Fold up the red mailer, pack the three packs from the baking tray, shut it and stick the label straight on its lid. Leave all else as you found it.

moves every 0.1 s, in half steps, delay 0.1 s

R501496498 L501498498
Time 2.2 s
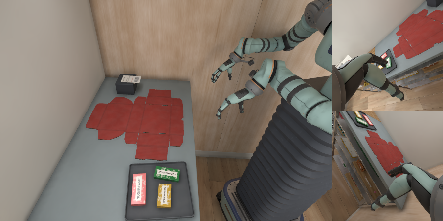C542 R580642477500600500403500474081t513490603i518589604m503590605e669602512 L566624389500600500597500526080t513510603i518411604m503411605e615579324

Re506516484
Re512540455 L504496498
Re514552436 L504496498
Re511552428
Re504550423
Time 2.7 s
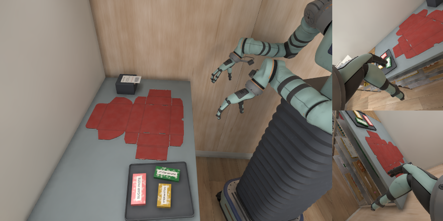C542 R580642477500600500403500474081t513490603i518589604m503590605e671609504 L566624389500600500597500526080t513510603i518411604m503411605e615579324

Re501538436
hold
hold
R503498500
hold
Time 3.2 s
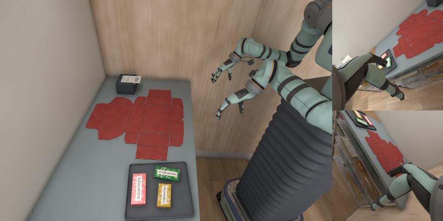C542 R580642477500600500403500474081t513490603i518589604m503590605e672616492 L566624389500600500597500526080t513510603i518411604m503411605e615579324

hold
Lm500501500
Li498500500m500516499
Li496500500m500537488
Li496500500m501547468
Li497500500m502537463
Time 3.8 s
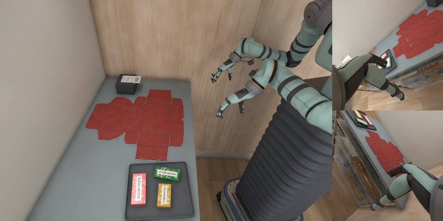C542 R580642477500600500403500474081t513490603i518589604m503590605e672616492 L566624389500600500597500526078t513510603i516411604m503428603e615579324

Lm501517472
hold
Lm500502494
Lm500500496
Rm500498500
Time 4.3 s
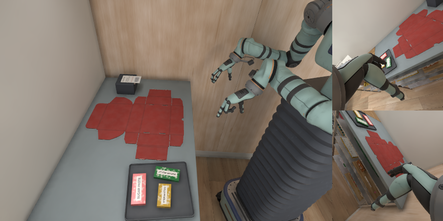C542 R580642477500600500403500474081t513490603i518589604m503590605e672616492 L566624389500600500597500526060t513511603i513411604m505464566e615579324

Ri498500500m500484499
Ri496500500m500463488
Ri496500500m501453468
Ri497500500m502464463
Rm501483472
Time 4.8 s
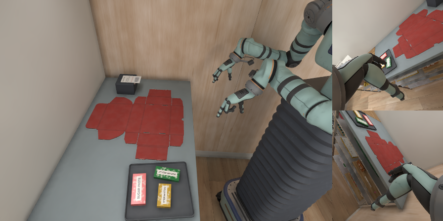C542 R580642477500600500403500474069t513490603i515589604m504554594e672616492 L566624389500600500597500526061t513511603i513411604m505463563e615579324

hold
Rm500498494
Rm500500496
B504499497
B514496488
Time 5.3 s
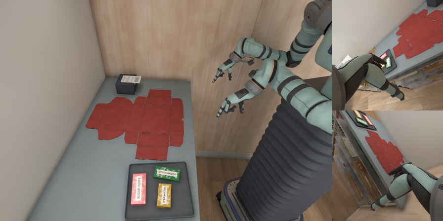C542 R580642477500600500403500474061t513489603i513589604m505536564e672616492 L566624389500600500597500526061t513511603i513411604m505463563e615579324

B526492477
B538488467
B548485459
B555483453
B557482450
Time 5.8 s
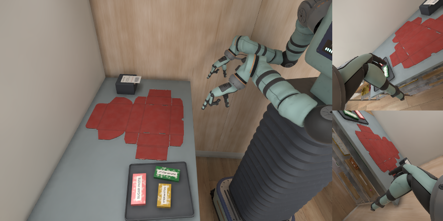C542 R572641486500600500401500484061t513489603i513589604m505537563e663616493 L549623400500600500599500516061t513511603i513411604m505463563e591579331

B557482450
B553483454
B546486460
B535489469
B523493480
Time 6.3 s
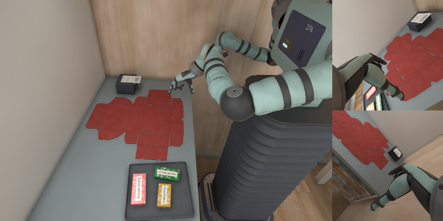C542 R556642506501600500400501501061t513489603i513589604m505537563e650616495 L518624425501600500600499499061t513511603i513411604m505463563e549579349

B511497491
hold
hold
hold
hold
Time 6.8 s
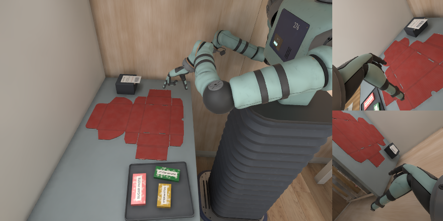C542 R555641510500600500400500505061t513489603i513589604m505537563e647616496 L515624430500600500600500495061t513511603i513411604m505463563e541579354

hold
hold
hold
hold
hold
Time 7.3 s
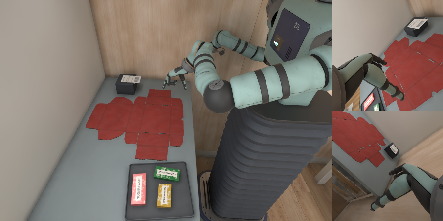C542 R554642510500600500400500505061t513489603i513589604m505537563e646616496 L513624431500600500600500495061t513511603i513411604m505463563e541579354

R481488482499490504500t500502501i500498501 L502498476502510504500t500498501i500502501
R456482468499480507500t500507501i500493501 L495502456502520507500t500493501i500507501
R445480462499478507500t500510498i499489496 L493504450502522507500t500490498i499511496
R444480461498478509500t500512494i500488492 L493506450503522505500t500488494i500512492
R447480461498478509500i500491489 L493504450505522507500i500509489
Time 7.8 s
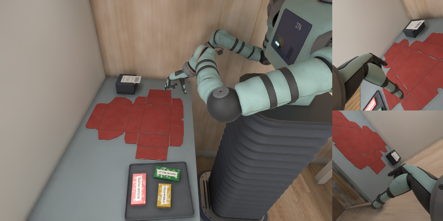C542 R547639505496600499400496493053t512494604i513582606m505537563e640617499 L513624424496600501599504484052t512506604i513418606m505463563e541579344

R448478462498478509500i500498493e447506510 L495504449504522508500i500502493
R450478463498476509500t497498492i500499496e445504509 L497502451502522507500t497502492i500501496
R451478465498476509500e447502510 L497502451502522507500
R450478463498478509500t499496492e445500509 L497504451504524508500t499504492
R448480462496478507500t499499497i500498499e445498506 L495504449504524508500t499501497i500502499
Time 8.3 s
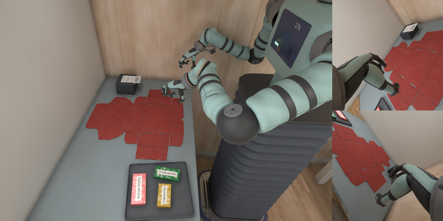C542 R531634495490599496405489472035t514507599i513572595m505537563e626618503 L511626410490599505592511463035t514493599i513428595m505463563e545577325

R447480464498478509500t500503500i500496499m501500499e444496505 L495504449502522507500t500497500i500504499m500500499
R449478465498478509500t500501499i500499500e443496502 L494504451503522505500t500499499i500501500
R450478463498478509500t500501497i500501500 L494504451505522507500t500499497i500499500
R453480466498478509500 L497502453504522508500
R473486480498486506500 L499500470m500500501
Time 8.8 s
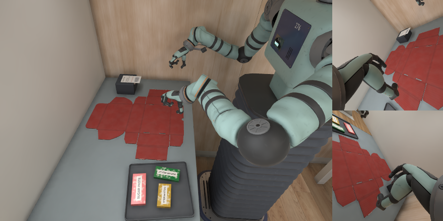C542 R516630485484598491414482453034t513507595i513570594m506537562e610617504 L509628397485598511581519445034t513493595i513430594m505463562e551572309

Rm500500501
R503496500
hold
hold
hold
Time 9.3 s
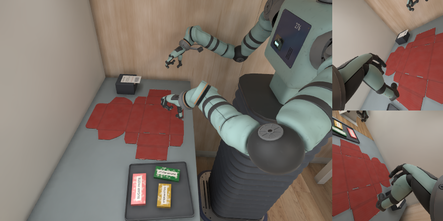C542 R513628482482598489417479448035t513507593i513571594m506537563e606616504 L508628394483598513578521441034t513493593i513429594m505463563e554570305

L501496498
R503496497
hold
R503496500
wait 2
R503498503 L503496503 B500501500
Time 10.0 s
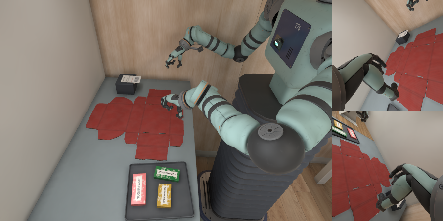C542 R513628482482598489417479448035t513507593i513571594m506537563e606616504 L508628394483598513578521441034t513493593i513429594m505463563e553570305

R501498508 L501496508 B499504500
R498496514 L500498513 B498507500
R498494514 L498498514 B498509500
R500494516 L499496517 B498511500
R499496517 L499498517e487500518 B497511500
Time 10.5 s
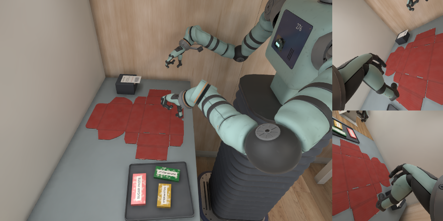C542 R513628483482598489417479448035t513507593i513571594m506537563e606615503 L508628394483598512578521441034t513493593i513429594m505463563e553571305

R498498514 L500498513 B498508500
L501496508500502500500 B499504500
R501498506
hold
hold
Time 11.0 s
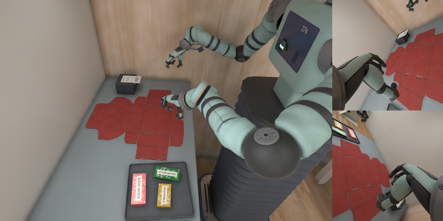C542 R513628481482598489417479448035t513507593i513571594m506537563e607614501 L508628393484598513577521440034t513493593i513429594m505463563e551571304

R503498500
hold
hold
hold
hold
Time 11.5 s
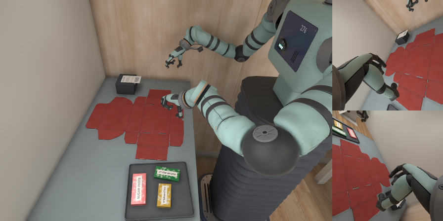C542 R513628482482598489417479448035t513507593i513571594m506537563e607614501 L508628394484598513577521440034t513493593i513429594m505463563e551571304

hold
hold
R503504500e502496517 L503504500e506518499
R501514498e506496536 L503514500e513542497
R503526500e507504542 L501526498e514560499
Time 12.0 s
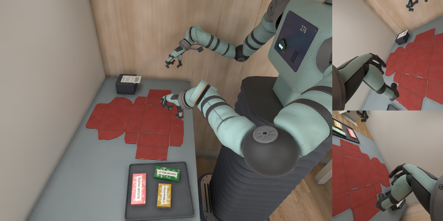C542 R513629482482598489417479448035t513507593i513571594m506537563e607614502 L508629394484598513577521440034t513493593i513429594m505463563e552572304

R503538500e506512539 L501538498e514570499
R503548500e505516535 L501548498e516576500
R501546498e503520528 L501546498e513570500
R501538498e499522523 L503538500e507560501
R501534498e499524520 L503536500e506556499
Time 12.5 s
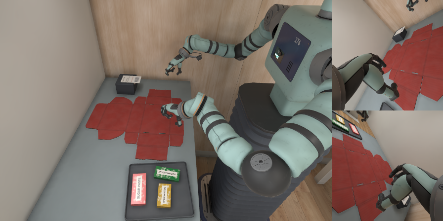C542 R513640482482598489417479448035t513507593i513571594m506537563e609617512 L508640394484598513577521440034t513493593i513429594m505463563e556591304

R503536500e499524520 L501538498e506556499
R503538500e499524520 L501538498500500500500e506558499
R503538500e497524519 L503538500e504558501
R501534498e496524517 L501534498e503554500
R501532498e494524516 L501534498e503552500
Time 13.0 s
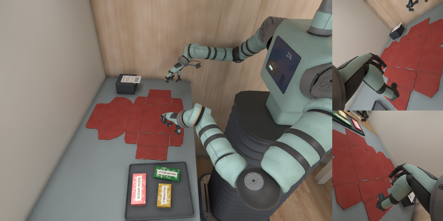C542 R513652482482598489417479448035t513507593i513571594m506537563e609624517 L508652394484598513577520440034t513493593i513429594m505463563e557607304

R502500504 L502502504e499498502
hold
hold
hold
hold
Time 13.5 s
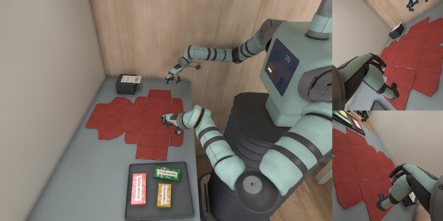C542 R513653482482598489417479448035t513507593i513571594m506537563e609624518 L508653394484598513577521440034t513493593i513429594m505463563e557608304

hold
hold
R501498498e496560429
Re492586394
Re487566403
Re481548411
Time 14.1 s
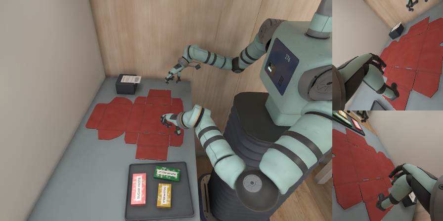C542 R513653482482598488417479448035t513507593i513572594m506537563e608634506 L508653394484598513577520440034t513493593i513429594m505463563e557608304

R501498498e473540407
Re469530406
Re476518435 L503498500
hold
R503498500
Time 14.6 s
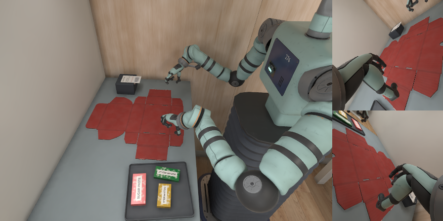C542 R513653482482598488417479448035t513507593i513572594m506537563e602643484 L508653394484598513577520440034t513493593i513429594m505463563e557608304

hold
hold
hold
R503496500e496506502 L501496498e497502500
Re492514506 Le494508498
Re490522512 Le490514497
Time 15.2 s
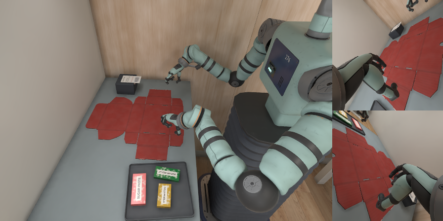C542 R513653482482598489417479448035t513507593i513572594m506537563e602644484 L508653394484598513577521440034t513493593i513429594m505463563e557608304

Re488526514 Le488516495
Re488524514 Le490514497
R501498498e491516511 L503498500e491512498
hold
hold
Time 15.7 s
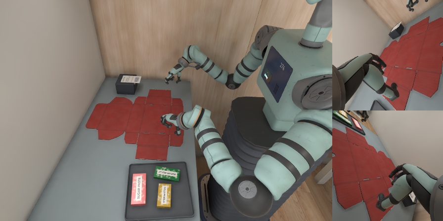C542 R513653482482598489417479448035t513507593i513572594m506537563e600650487 L508653394484598513577520440034t513493593i513429594m505463563e555612303

R503496500
hold
hold
hold
R501496498 L502496501
Re494510508 Le493506499
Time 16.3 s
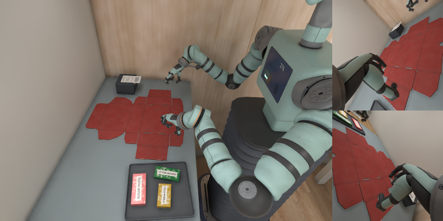C542 R513653482482598489417479448035t513507593i513572594m506537563e600650487 L508653394484598513577520440034t513493593i513429594m505463563e555612303

R503496500e490520515 L503496500e490512497
Re486526520 Le485516496
Re484526523 Le485516496
Re484526523 Le484518497
Re486524523 Le484516497
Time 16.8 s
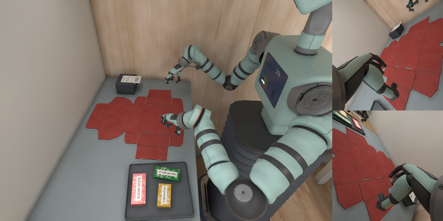C542 R513653482482598489417479448035t513507593i513572594m506537563e597655491 L509653394484598513577520440034t513493593i513429594m505463563e552615302

R503498500e487518518 L501496498e487514497
Re490514512 L503498500e491510498
hold
hold
hold
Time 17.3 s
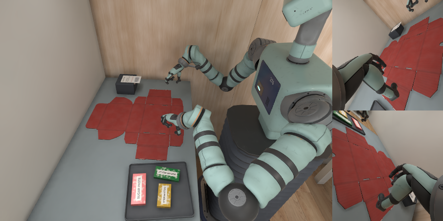C542 R513653482482598489417479448035t513507593i513572594m506537563e595660495 L509653394484598513577521440034t513493593i513429594m505463563e549618302

hold
hold
hold
R501498498 Le510532506
Le527574517
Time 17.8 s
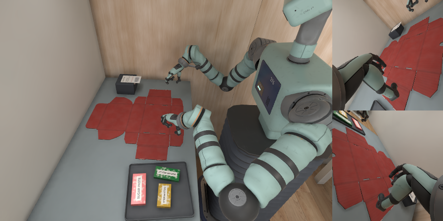C542 R513653482482598489417479448035t513507593i513572594m506537563e595659495 L508653394484598513577521440034t513493593i513429594m505463563e549618302

Le540598531
Le548602545
Le553600558
Le555596572
Le557588584
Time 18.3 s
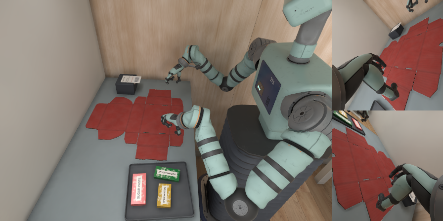C542 R513653482482598489417479448035t513507593i513572594m506537563e595659495 L509652394485598513577520440034t513493593i513429594m505463563e560642311

Le559578598
Le558564608
Le554548610
Le533524572
hold
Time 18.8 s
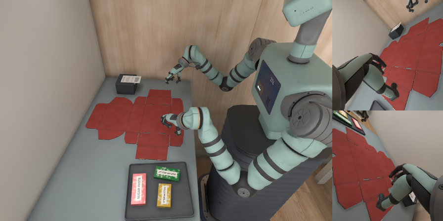C542 R513653482482598489417479448035t513507593i513572594m506537563e595660495 L509653394485598513577520440034t513493593i513429594m505463563e575661337

hold
hold
R504534498 L503534500e510502466
R507570501 L506570499e528508453
R507582501 L505584497
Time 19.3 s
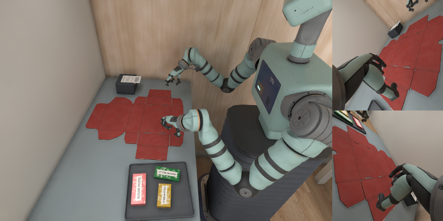C542 R513659482482598489417479448035t513507593i513572594m506537563e596661493 L509658394484598512577520440034t513493593i513429594m505463563e577662337

R506576499 L504578498
R504546501501502498500 L503548500
hold
L503500500
R501498498
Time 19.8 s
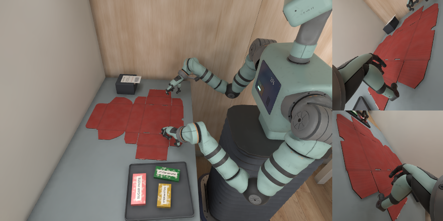C542 R514672483483598489417480448035t513507593i513572594m506537563e602665485 L509672394484598513577520440034t513493593i513429594m505463563e585664332

hold
hold
hold
L503496497
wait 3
R501510498 L503512500
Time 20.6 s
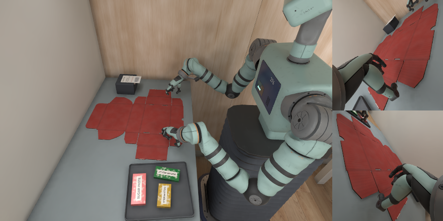C542 R514672483483598489417480448035t513507593i513572594m506537563e602665485 L509672394484598513577520440034t513493593i513429594m505463563e585664332

R501524498 L502526501
R501530498 L500530500
R501528498 L501528498
R501516498 L501516498
L501504498
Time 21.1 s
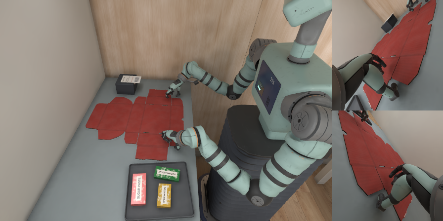C542 R514678483483598489417480448035t513507593i513572594m506537563e604666483 L509678394484598513577520440034t513493593i513429594m505463563e587665331

Rt501499500 Lt501501500
Rt501499501 Lt501501501
hold
R501500493 L502500504
R500502487 L503502513
R500502484t502499501 L503502515
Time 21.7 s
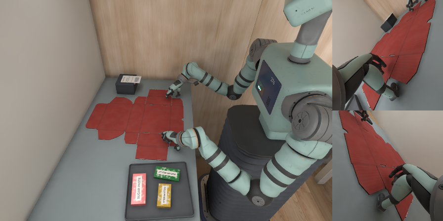C542 R514679482483598489417480448034t512507593i513572594m506537563e604666482 L509679395484598512577520440034t513493593i513429594m505463563e587665332

R500500484 L503500515t502502501
R501498490499500502500t503498501 L501498511
R501492493 L501494506e491496492
R499484494499500502500 L502484504e484492484
R501474493t505500501 L502472504t505499501e482492490
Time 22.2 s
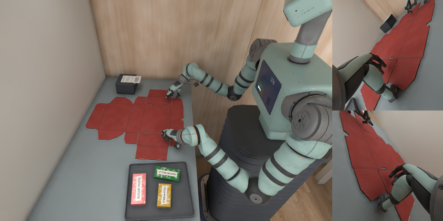C542 R514678480483598489417480448036t510506593i513572594m506537563e604666481 L509678397484598512577520440036t510495593i513429594m505463563e586665333

R503460487 L504460511t506498500
R501452480t506502500 L505452519
R500452472 L504452529t507497499
R500458463t508504499 L503458537t508497499e468490520
R497466453t509504498 L504468545t509496499e461486512
